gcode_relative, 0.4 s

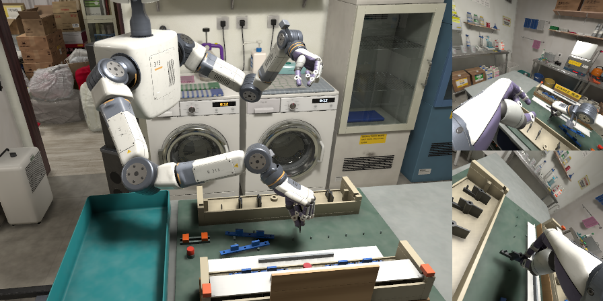R 709 -269 78, 15 -13 -98, 97 21 12, 0, tips 15 37 125, 17 50 125, 6 44 68, -10 40 61, -21 40 55. L 623 43 374, 0 -78 -62, -98 12 -15, 8, tips 15 -30 125, 15 -63 126, 6 -43 74, -10 -41 66, -21 -39 60. Camera 834 -1050 717, -36 80 -47, 92 40 -1

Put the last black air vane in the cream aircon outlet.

T1 G91 G1 X-67.4 Y4.6 Z25.4 A0.0 B-0.3 C3.8 S0.0
T1 M100 (thumb) 1.0 -0.3 -0.3
T1 M100 (middle) 0.0 1.0 -1.7
T1 M100 (ring) 0.0 1.1 -0.8
T1 M100 (little) -0.4 1.3 -2.0
T2 G91 G1 X0.0 Y0.0 Z0.0 A0.0 B0.0 C0.0 S8.0
